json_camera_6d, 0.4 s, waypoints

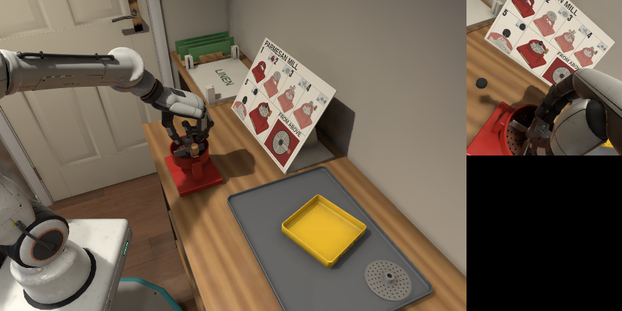R -134 -54 1042, 3 76 65, 92 -28 28, 35, tips 21 38 177, 34 94 178, 8 94 178, -14 57 94, -30 55 85. Camera 786, -4 -75 -66
{"arm": {"position": [-0.134, -0.054, 1.042], "rotation": [-0.390, -0.591, 0.706, 0.920, -0.276, 0.278], "gripper": 0.035, "thumb": [0.021, 0.038, 0.177], "index": [0.034, 0.094, 0.178], "middle": [0.008, 0.094, 0.178], "ring": [-0.014, 0.057, 0.094], "little": [-0.030, 0.055, 0.085]}}

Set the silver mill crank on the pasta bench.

{"arm": {"position": [-0.132, -0.054, 1.042], "rotation": [-0.401, -0.588, 0.702, 0.915, -0.282, 0.287], "gripper": 0.033, "thumb": [0.022, 0.040, 0.177], "index": [0.034, 0.092, 0.178], "middle": [0.009, 0.092, 0.178], "ring": [-0.014, 0.057, 0.094], "little": [-0.030, 0.055, 0.084]}}
